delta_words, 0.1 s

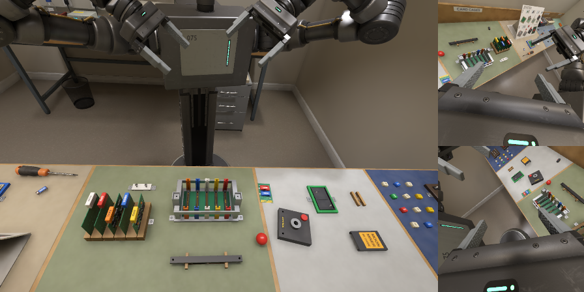R -99 216 539, 75 66 -9, -29 20 -94, 110. L 84 185 549, -69 58 -43, -69 -34 64, 110. Base. Camera 639, 5 71 70, 100 -7 0

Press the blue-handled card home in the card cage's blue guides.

R left 2 up 2 away 6 tipaway 0 L left 2 up 2 away 6 tipaway 0 B528501530
